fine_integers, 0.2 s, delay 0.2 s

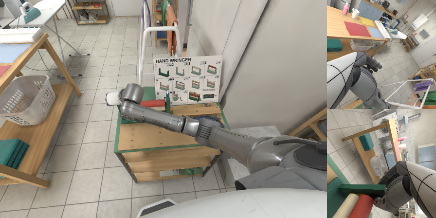R 695 60 154, 61 -11 -79, 20 98 2, 22, tips 15 31 134, 25 70 135, 6 70 136, -11 64 131. L 591 240 644, 61 -69 -39, -58 -72 37, 104, tips 9 10 133, 25 -112 135, 6 -113 135, -11 -113 131. Base. Head -17 52. Camera 128 -20 755, 59 -18 -79, -29 -96 0
69467,5996,15405,2553,24625,-625,2248,1535,3107,13419,2475,6953,13524,640,6996,13586,-1124,6411,13116,59065,23957,64355,21344,-4710,11670,10370,877,987,13310,2492,-11247,13484,648,-11253,13532,-1139,-11327,13128,0,0,0,-2991,9021

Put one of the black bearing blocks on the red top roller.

69482,5978,15390,2588,24620,-599,2555,1513,2989,13341,2511,7115,13542,634,7208,13583,-1124,6640,13134,59062,23943,64355,21349,-4721,11681,10370,877,987,13310,2493,-11248,13484,648,-11251,13532,-1139,-11327,13128,0,3,2,-2987,9015
